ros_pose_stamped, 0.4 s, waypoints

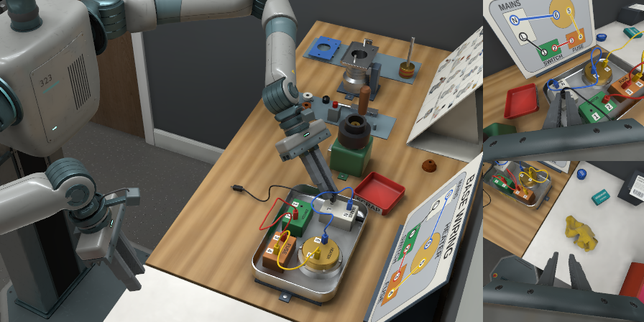R 526 -321 212, 28 13 -95, 39 -92 -1, 27. L 731 177 82, 66 -27 -70, -37 -93 0, 11. Base. Camera 1068 -911 1245, -34 64 -69, 89 46 0
right_pose: {position: {x: 0.5258, y: -0.3210, z: 0.2116}, orientation: {x: -0.968, y: -0.197, z: -0.153, w: 0.035}}
right_gripper: {position: 0.0269}
left_pose: {position: {x: 0.7312, y: 0.1771, z: 0.0818}, orientation: {x: 0.906, y: -0.176, z: 0.378, w: 0.075}}
left_gripper: {position: 0.0109}
base: {forward: 0.0000, left: 0.0000, turn_left: 0.000}

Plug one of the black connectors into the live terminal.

right_pose: {position: {x: 0.5250, y: -0.3211, z: 0.2120}, orientation: {x: -0.968, y: -0.197, z: -0.153, w: 0.035}}
left_pose: {position: {x: 0.7300, y: 0.1768, z: 0.0587}, orientation: {x: 0.910, y: -0.177, z: 0.367, w: 0.071}}
left_gripper: {position: 0.0000}
base: {forward: 0.0001, left: 0.0001, turn_left: 0.000}
